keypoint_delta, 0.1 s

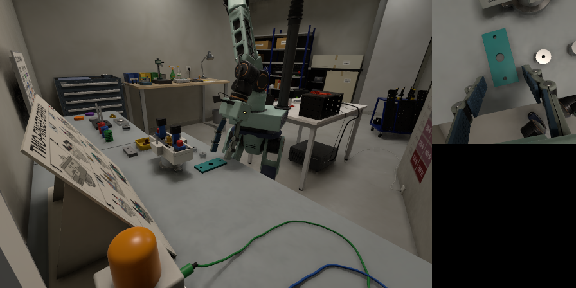R 23 301 663, -30 93 -23, -62 0 78, 67. Base. Camera 349, 0 38 92, 100 -1 0

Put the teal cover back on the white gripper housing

R496511497498500503504500495 B500500500
